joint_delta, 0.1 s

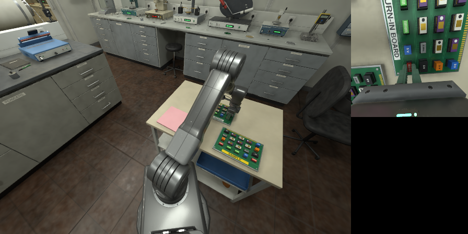R joints 41 63 64 0 53 -93, 489 -455 38, 0 0 -100, 79 -61 0, 11. Torso joints 408. Base. Camera -90 -9 737, 66 -6 -75, -9 -100 0

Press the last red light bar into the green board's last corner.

R501515496500490500489 B500500500
